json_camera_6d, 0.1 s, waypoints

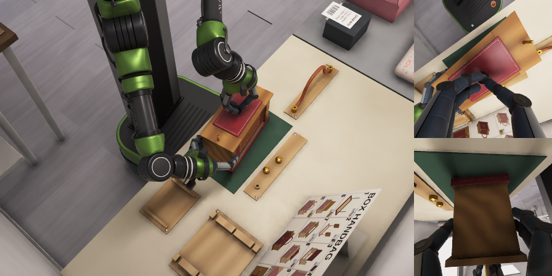R 32 35 1329, 45 -31 84, -85 -44 29, 94, tips 0 -55 146, 12 56 147, -12 56 147. L 88 -90 1288, 3 51 86, 97 -21 9, 4, tips 0 11 146, 12 -9 146, -12 -10 146. Base. Camera 2039, -4 -50 -86
{"right": {"position": [0.032, 0.035, 1.329], "rotation": [-0.276, 0.844, 0.460, -0.849, -0.439, 0.294], "gripper": 0.094, "thumb": [0.000, -0.055, 0.146], "index": [0.012, 0.056, 0.147], "middle": [-0.012, 0.056, 0.147]}, "left": {"position": [0.088, -0.090, 1.288], "rotation": [-0.224, -0.837, 0.500, 0.974, -0.207, 0.091], "gripper": 0.004, "thumb": [0.000, 0.011, 0.146], "index": [0.012, -0.009, 0.146], "middle": [-0.012, -0.010, 0.146]}, "base": [0.000, 0.000, 0.000]}

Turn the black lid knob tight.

{"right": {"position": [0.033, 0.035, 1.329], "rotation": [-0.276, 0.843, 0.461, -0.850, -0.438, 0.293], "gripper": 0.080, "thumb": [0.000, -0.045, 0.147], "index": [0.012, 0.047, 0.148], "middle": [-0.012, 0.048, 0.148]}, "left": {"position": [0.089, -0.089, 1.290], "rotation": [0.757, -0.580, 0.300, 0.652, 0.643, -0.402], "gripper": 0.005, "thumb": [0.000, 0.011, 0.146], "index": [0.012, -0.010, 0.147], "middle": [-0.012, -0.011, 0.146]}, "base": [0.000, 0.001, 0.000]}
